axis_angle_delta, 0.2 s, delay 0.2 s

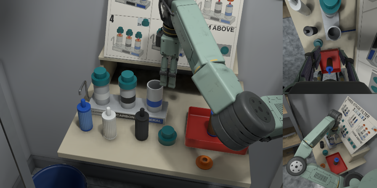R 605 33 197, -1 0 -100, 5 -100 0, 55. Base. Camera 398 799 791, 28 -71 -65, -93 -38 1

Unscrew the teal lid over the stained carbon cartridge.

position: 9.6 0.4 0.4; rotation: 0.08 -0.22 -0.97 2.9
base: 0.0 0.0 0.0
